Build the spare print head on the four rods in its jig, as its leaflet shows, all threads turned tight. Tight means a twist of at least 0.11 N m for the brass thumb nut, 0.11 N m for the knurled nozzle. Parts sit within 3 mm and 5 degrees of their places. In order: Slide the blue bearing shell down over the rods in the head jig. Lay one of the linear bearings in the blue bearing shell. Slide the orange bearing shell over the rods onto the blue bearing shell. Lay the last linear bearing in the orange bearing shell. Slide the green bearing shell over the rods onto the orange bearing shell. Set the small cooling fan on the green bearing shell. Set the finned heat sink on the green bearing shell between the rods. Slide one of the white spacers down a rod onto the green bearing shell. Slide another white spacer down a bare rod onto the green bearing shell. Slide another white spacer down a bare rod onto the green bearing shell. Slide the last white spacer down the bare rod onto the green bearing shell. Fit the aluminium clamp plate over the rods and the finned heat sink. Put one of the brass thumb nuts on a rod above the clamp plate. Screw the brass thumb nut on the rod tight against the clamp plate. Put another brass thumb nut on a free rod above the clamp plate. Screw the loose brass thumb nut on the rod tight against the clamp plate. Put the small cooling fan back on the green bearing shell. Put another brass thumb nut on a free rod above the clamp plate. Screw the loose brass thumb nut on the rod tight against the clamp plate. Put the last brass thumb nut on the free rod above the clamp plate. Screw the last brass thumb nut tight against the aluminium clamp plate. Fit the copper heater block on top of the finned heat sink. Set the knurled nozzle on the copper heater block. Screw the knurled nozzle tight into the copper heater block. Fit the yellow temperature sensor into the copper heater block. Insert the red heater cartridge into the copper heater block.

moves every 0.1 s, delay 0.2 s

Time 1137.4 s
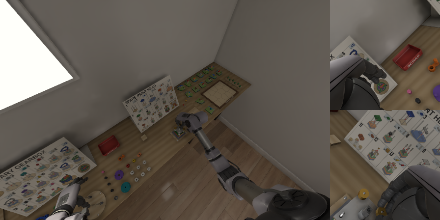C558 R529704343501600499430501572009t515535624i522561625m505558624r488541557l473539552e574654253 L405675241500600500547500412096t515512623i526395624m505394625r484394622l460398603e449651149 E472558

hold
hold
hold
R499500500500495500500t501509498i500495499m500497499r500501500
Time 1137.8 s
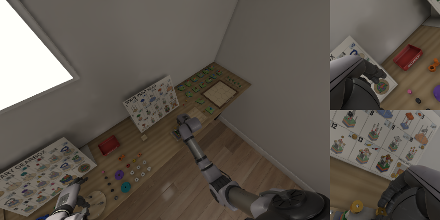C558 R529704343500600501467499594009t515535624i522561625m505558624r488542556l472540551e563657243 L405675241500600500547500412096t515512623i526395624m505394625r484394622l460398603e449651149 E472558

R499499500499486500500t500503499i500498499m500499499r500501500
R501498500499468500500t500499500i500501500m500501500r500499500
R501498500500453500500r500499500
R501498500500445500500t500499500m500501500
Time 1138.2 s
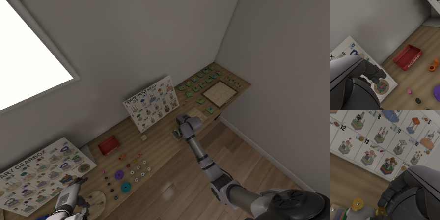C558 R528704343500600500453500588011t514534624i522561625m505559625r488543556l472540551e565657244 L405675241500600500547500412096t515512623i526395624m505394625r484394622l460398603e449651149 E472558

R501498500499443500500i500500499
R501498501499442501500t500497500i500503500m500503500
R500499500499442501500
R500501501499443501500i500502500m500503500r500500501
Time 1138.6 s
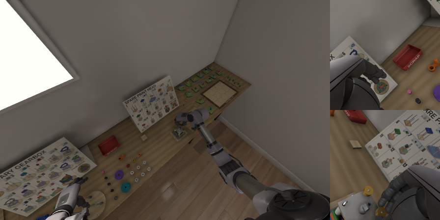C558 R529703343501600501404501528014t515533624i522563625m505561625r488542556l472540551e576652259 L405675241500600500547500412096t515512623i526395624m505394625r484394622l460398603e449651149 E472558

R501502501499448501500t500498500m500502500r500499505l500499504
R500501501499466501500r500498506
Rr500498506l500499505
Rm500501500r500499505l500499504
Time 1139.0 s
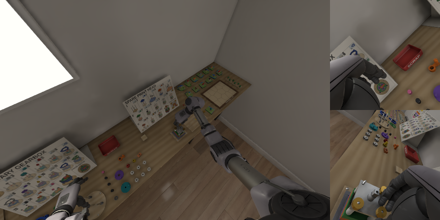C558 R529704344499600501412500453020t514530624i522565625m505564625r488541559l473539553e567643279 L405675241500600500547500412096t515512623i526395624m505394625r484394622l460398603e449651149 E472558

Rl500499504
Rt501501500m500499500r500501502
Rt501504500i500497500m500496500
Rr500500501
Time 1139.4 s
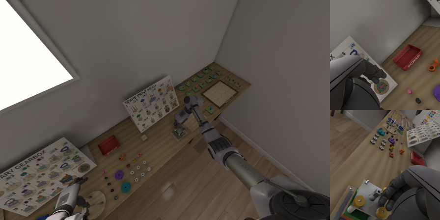C558 R529704343499600500414500449021t514529624i522565625m505565625r489540565l473538559e564641282 L405675241500600500547500412096t515512623i526395624m505394625r484394622l460398603e449651149 E472558

Rt500503500i500496500m500496500
Rt500503500i500496500m500496500
Rt500503500i500496500m500496500
Rt500501500i500500499m500499500
R501500500t500507498i500498499m500498499r500500498l500500499
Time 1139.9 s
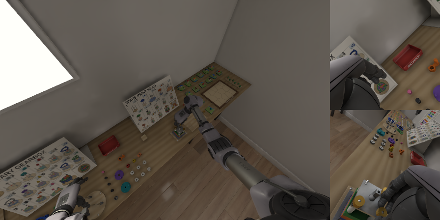C558 R529704343499600500414500449012t515533624i522561625m505559625r489540566l473538559e564641282 L405675241500600500547500412096t515512623i526395624m505394625r484394622l460398603e449651149 E472558

Rt501512496i500495498m500496497r500500497l500500497
Rt501512496m500495497r500500497
R500500500500503500500t501512496i499493498m500493497r500500497l500500498
R499499499500524500500r500500497l500500498
R499499498500547499500r500500497l500500498
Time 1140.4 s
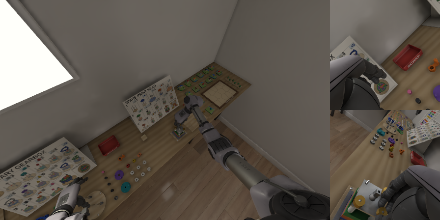C558 R529704343499600500414500449010t515535624i522561625m505560625r489540563l473538557e564641282 L405675241500600500547500412096t515512623i526395624m505394625r484394622l460398603e449651149 E472558

R500499498500559500500r500500497l500500498
R499498500501561501500
R498498500501561501500r500501497l500501498
R498498500501561501500
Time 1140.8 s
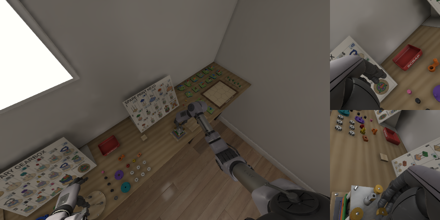C558 R529704343501600500400501503010t515535624i522560625m505559625r489540560l473538554e574649268 L405675241500600500547500412096t515512623i526395624m505394625r484394622l460398603e449651149 E472558

R499500500501561500500
R499501500501557500500t502512496r500501499l500501499
R499500500502537500500
R499499500
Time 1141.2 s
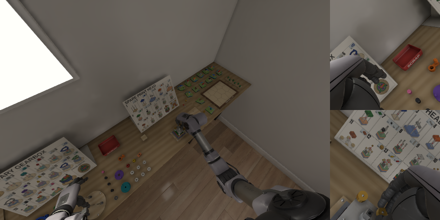C558 R529704343500600499439501579010t515535624i522561625m505559625r488541557l473539552e570656249 L405675240500600500547500412096t515512623i526395624m505394625r484394622l460398603e449651149 E472558

Rr500501500l500501499
hold
Rt502509497i500496499m500495498
R500499500500495500500t501503499i500499499m500498499
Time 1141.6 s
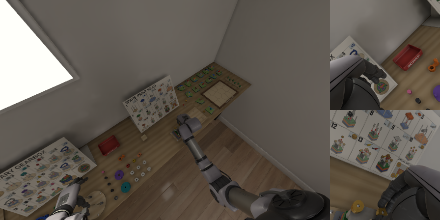C558 R529704343500600501467499594010t515535624i522560625m505559625r488542556l472540551e563657243 L405675241500600500547500412096t515512623i526395624m505394625r484394622l460398603e449651149 E472558

R500499500499486500500t500499500i500501500m500501500r500499500l500499501
R500499500499469500500
R501498501500453500500m500501500
R502497501500444500500t500499500i500501500m500501500
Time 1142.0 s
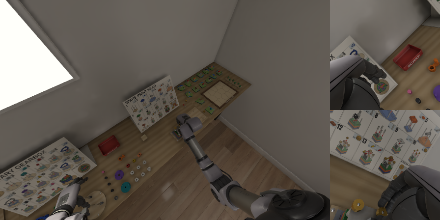C558 R529704343500600500458500591012t515534624i522562625m505560625r488542556l472540551e565657244 L405675241500600500547500412096t515512623i526395624m505394625r484394622l460398603e449651149 E472558

R501498501500443500500t500497500i500503500m500503500
R500498500499443501500
R500499500499443501500r500500501l500500501
R501500502499443501500t500498500m500501500r500499505l500499504
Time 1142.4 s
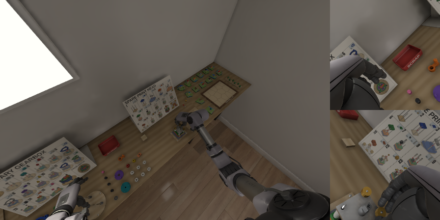C558 R529703343501600501407501537016t515532624i522563625m505562625r488542556l472539552e576652259 L405675241500600500547500412096t515512623i526395624m505394625r484394622l460398603e449651149 E472558

R501502501499446501500m500501500r500499505l500499505
R500501500499467501500r500499506l500499505
R500500499499487500500r500499505
Rl500499502
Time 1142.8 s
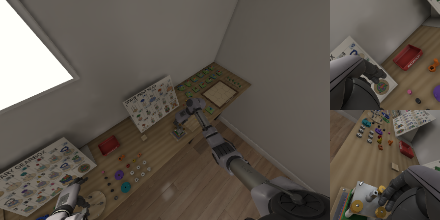C558 R529704344499600501409500458020t515530624i522565625m505564625r489541560l473538555e567643279 L405675241500600500547500412096t515512623i526395624m505394625r484394622l460398603e449651149 E472558

Rr500500502
Rt500501500m500498500l500500501
Rt500504500i500496500m500495500
Rm500495500
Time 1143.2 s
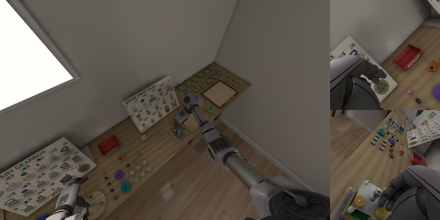C558 R529704343499600501415499448021t515529624i522565625m505565625r489540565l473537559e564641282 L405675241500600500547500412096t515512623i526395624m505394625r484394622l460398603e449651149 E472558

Rt500503500i500496500m500495500
Rt500503500i500496500m500500499
Rt500499500i500496500
Rt500501500i500500499m500497499
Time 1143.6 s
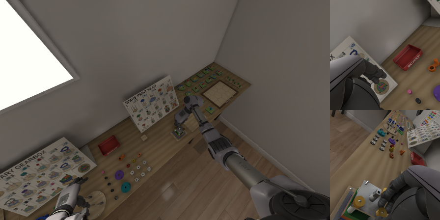C558 R529704343499600500415500448013t515533624i522561625m505560626r489540566l473538559e564641282 L405675241500600500547500412096t515512623i526395624m505394625r484394622l460398603e449651149 E472558

Rt501506498i500498499m500494499r500500499l500500499
R500501500500504500500m500496499r500500497l500500497
R500501500500525499500t501507498m500496499
R500500499500547499500t501507498i500497499r500500497l500500498
